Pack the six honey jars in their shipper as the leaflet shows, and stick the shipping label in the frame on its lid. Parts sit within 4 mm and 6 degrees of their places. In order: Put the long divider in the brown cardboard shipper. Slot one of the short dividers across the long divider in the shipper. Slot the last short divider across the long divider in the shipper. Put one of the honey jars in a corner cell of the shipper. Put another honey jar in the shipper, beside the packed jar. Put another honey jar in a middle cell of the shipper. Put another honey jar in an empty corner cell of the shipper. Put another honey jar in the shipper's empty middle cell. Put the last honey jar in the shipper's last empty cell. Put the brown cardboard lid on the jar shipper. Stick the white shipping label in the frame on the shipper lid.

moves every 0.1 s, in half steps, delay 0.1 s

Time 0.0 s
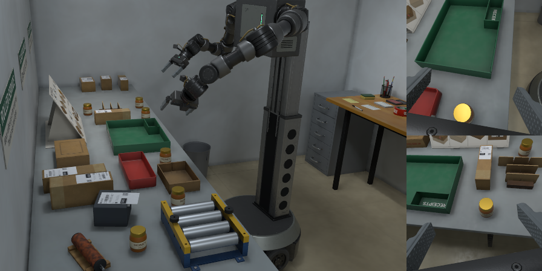C521 R452627834436564458441494580110e537602908 L473634679456566560589527536110e559550646

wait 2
R500504496499500497500
R498508490496502495500
R498514483493504492500
R497522476491506486500
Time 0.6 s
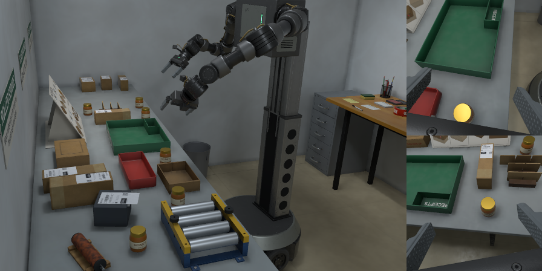C521 R452628832437565457442497581110e536603907 L473634679456566560589527536110e559550646

R497526471490506484500e465500493
R497532467490508481500e462498491
R497538462489510478500e457498487
R499542459488512476500e452498484
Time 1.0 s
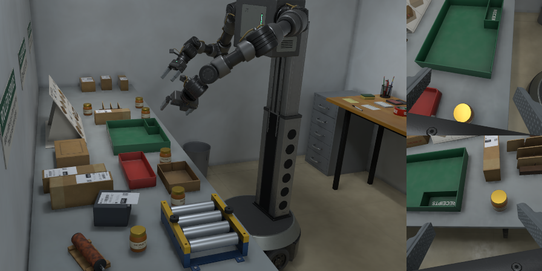C521 R451635825444570456448511584110e527604904 L473634679456566560589527536110e559550646

R499546459490514472500e446498483
R500550462491516470500e440494480
R500554466493518469500e438490481
R499558472496522469500e436486480
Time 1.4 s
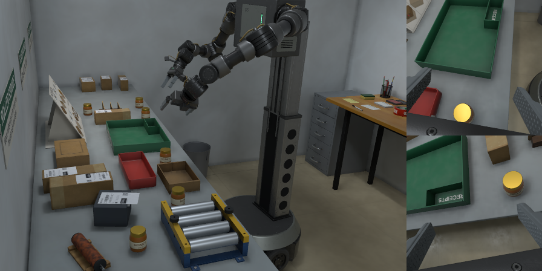C521 R451644818453577456459525588110e519603901 L473634679456566560589527536110e559550646

R498560483499526468500e432480478
R496560495504528471500e432476478
R491562509508532472500e432472478
R486560527513538475500e433466481
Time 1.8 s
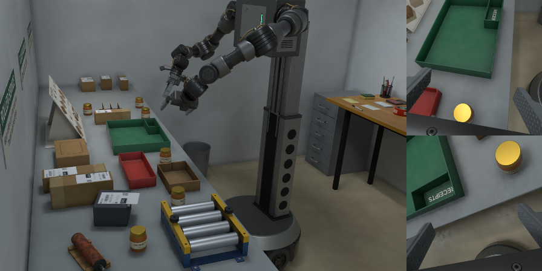C521 R450658815464587467487531594110e502598896 L473634679456566560589527536110e559550646

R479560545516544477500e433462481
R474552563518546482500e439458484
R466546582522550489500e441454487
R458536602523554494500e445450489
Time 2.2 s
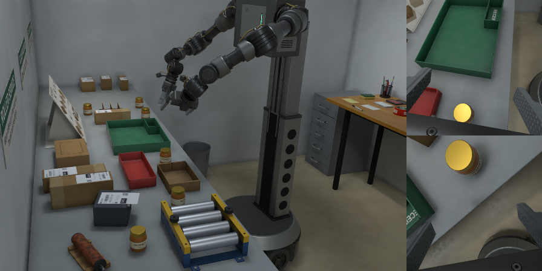C521 R445669825469594486518520596110e492592893 L473634679456566560589527536110e559550646

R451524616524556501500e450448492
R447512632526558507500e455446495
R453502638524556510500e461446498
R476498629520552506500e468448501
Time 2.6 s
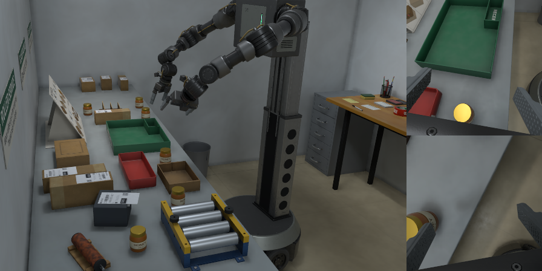C521 R435673850467593516555505583110e482581891 L473634679456566560589527536110e559550646

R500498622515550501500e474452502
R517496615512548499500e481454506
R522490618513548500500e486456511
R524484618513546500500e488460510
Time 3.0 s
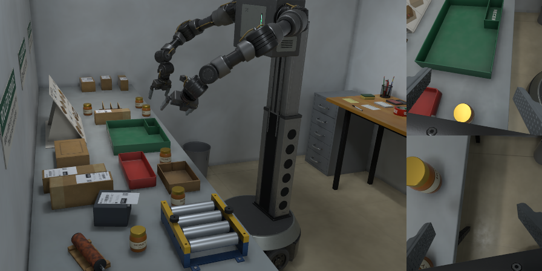C521 R434673876475590536581499559110e476571892 L473634679456566560589527536110e559550646

R526480615513546500500e492462511
R531476609512544502500e493464510
R534476599514542503500e495470509
R534474590513540505500e497472510
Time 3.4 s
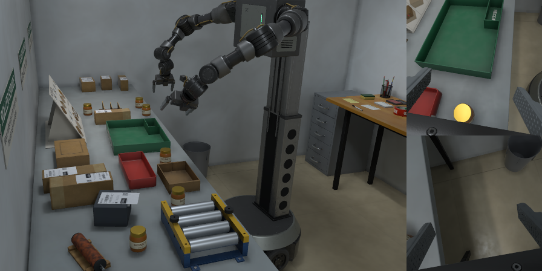C521 R441668902489585552596496526110e474561895 L473634679456566560589527536110e559550646

R534472583512536504500e499474511
R530474572512532504500e500478509
R527476561510528503500e499482506
R522480548510522503500e500486504
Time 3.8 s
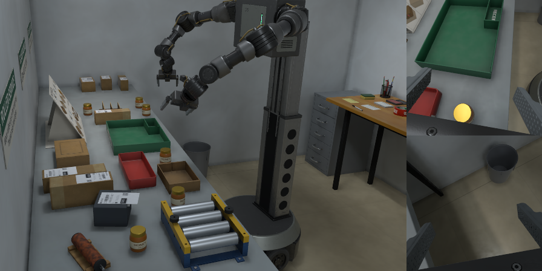C521 R447662918500580560600498502110e474556898 L473634679456566560589527536110e559550646

R518484539507518504500e500490504
R513488527505512503500e499492502
R510492516504508502500
hold
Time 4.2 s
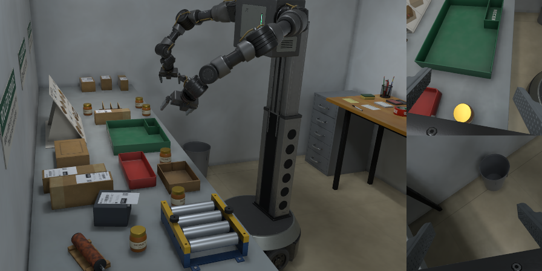C521 R450660924505578563600500492110e474554898 L473634679456566560589527536110e559550646

hold
hold
R500500500501500498460
R500500500500500500460
R500500500500500500460
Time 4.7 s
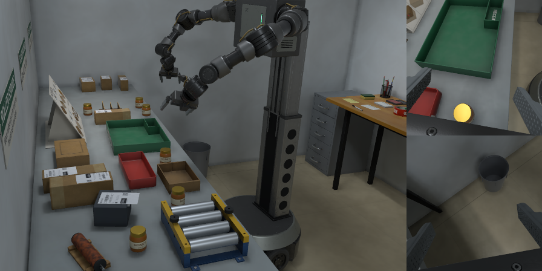C521 R450660924505578563600500492100e474555898 L473634679456566560589527536110e559550646

R500500500500500500460
R500500500500500500460
R500500500500500500468
hold
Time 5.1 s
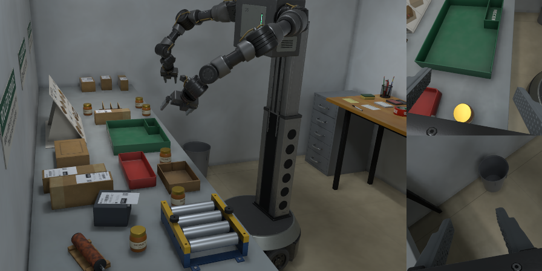C521 R450660924505578563600500491049e474555898 L473634679456566560589527536110e559550646

hold
hold
hold
B503500503
B511500512
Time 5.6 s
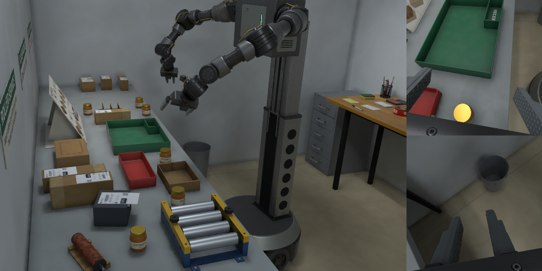C521 R450660924505578563600500492032e474555898 L473634679456566560589527536110e559550646

B524501525
R495500493 L497504494 B537501539
R490500488 B549502550
R490498488501498498500 L494508490 B557503558
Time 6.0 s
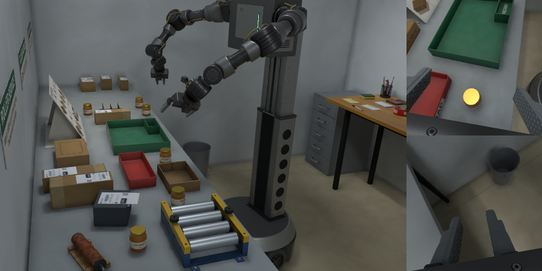C521 R430660906500578563600501500032e459555886 L474633664451567556586527543110e561550639

L499504493 B562504565
B564504566
B562504563
R504498500 B557503558
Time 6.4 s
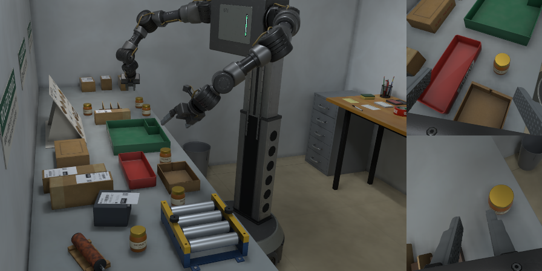C521 R388660858488578562598500520032e423555846 L478634628441566546576527559110e569550622

B549502550
L501498503 B539502540
R504498509 L502496505 B526501528
B512501512
